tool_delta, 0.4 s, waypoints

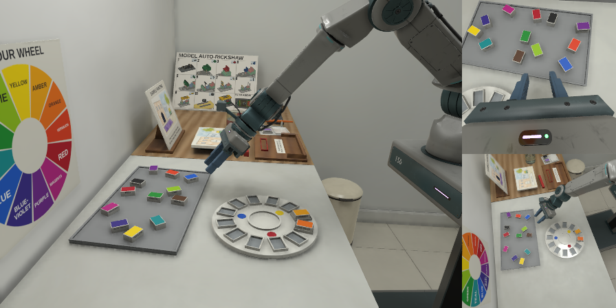R -43 371 838, -64 77 -8, -14 -1 99, 39. Base. Camera 463, 1 37 93, 100 -4 0

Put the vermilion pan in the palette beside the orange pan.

R559585568465502542500
